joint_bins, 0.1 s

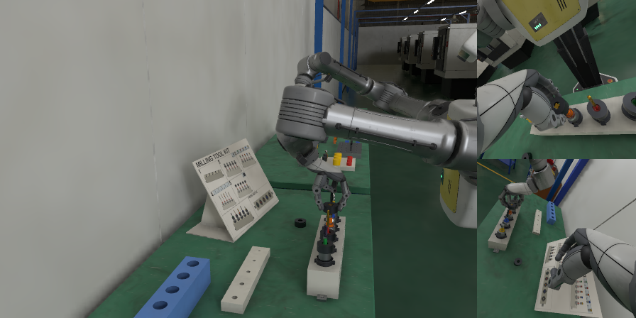R joints 56 82 -24 101 117 -85 -29, 587 -388 355, 0 0 -100, 40 92 0, 8, tips 17 34 123, 18 68 124, 7 47 80, -11 43 71. L joints 98 40 -86 113 137 -65 -80, 429 -14 182, 0 0 -100, 93 37 0, 34, tips 15 -27 134, 26 -77 135, 7 -77 135, -11 -47 60. Torso joints 761. Base. Camera 341 1155 627, 29 -92 -25, -96 -29 -2

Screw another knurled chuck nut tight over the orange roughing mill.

128 128 128 128 128 128 128 19 128 128 128 128 128 128 128 128 128 128 128 128 128 128 128 128 128 128 128 47 128 128 128 128 128 128 128 128 128 128 128 128 128 128 128 128
